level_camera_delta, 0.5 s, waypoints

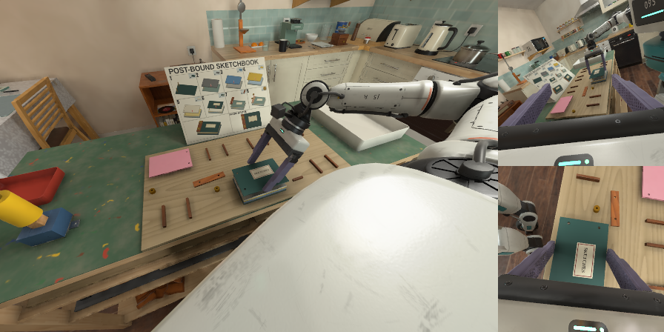R 32 389 344, -48 86 -19, -38 0 93, 109. L -399 209 45, 74 7 67, 63 27 -73, 128. Base. Head -45 46. Camera 460, 0 72 69, 100 0 0

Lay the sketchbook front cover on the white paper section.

R499511500500500500490 L500500500500500500500 B500500500 E501500
